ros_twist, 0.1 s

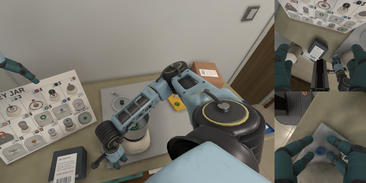R 311 -129 34, 0 4 -100, 100 6 0, 25, tips 19 -20 131, 19 20 131, -19 20 131, -19 -20 131. L 577 0 380, 0 0 -100, 0 -100 0, 112, tips 19 66 131, 19 -66 131, -19 -66 131, -19 66 131. Base. Head -46 46. Camera 110 -60 659, 47 -50 -72, -72 -69 0

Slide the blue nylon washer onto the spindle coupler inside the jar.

right_twist: {linear: {x: 0.000, y: 0.000, z: 0.000}, angular: {x: 0.00, y: 0.00, z: 0.00}}
right_gripper: {position: 0.025}
right_thumb: {thumb_x: 0.000, thumb_y: 0.000, thumb_z: 0.000}
right_index: {index_x: 0.000, index_y: 0.000, index_z: 0.000}
right_middle: {middle_x: 0.000, middle_y: 0.000, middle_z: 0.000}
right_ring: {ring_x: 0.000, ring_y: 0.000, ring_z: 0.000}
left_twist: {linear: {x: 0.000, y: 0.000, z: 0.000}, angular: {x: 0.00, y: 0.00, z: 0.00}}
left_gripper: {position: 0.112}
left_thumb: {thumb_x: 0.000, thumb_y: 0.000, thumb_z: 0.000}
left_index: {index_x: 0.000, index_y: 0.000, index_z: 0.000}
left_middle: {middle_x: 0.000, middle_y: 0.000, middle_z: 0.000}
left_ring: {ring_x: 0.000, ring_y: 0.000, ring_z: 0.000}
cmd_vel: {linear: {x: 0.000, y: 0.000}, angular: {z: 0.00}}
head: {pan: 0.00, tilt: 0.00}
